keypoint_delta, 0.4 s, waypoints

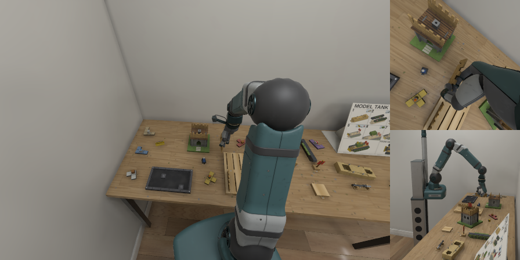R 151 615 482, -16 79 -59, 21 61 76, 0, tips 35 37 105, 20 35 106, 6 43 74. Base. Camera 1552, 0 71 70, 100 0 0

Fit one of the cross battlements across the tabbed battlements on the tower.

R450479579499499498501505506t497501500i500499499m500500500 B500500500
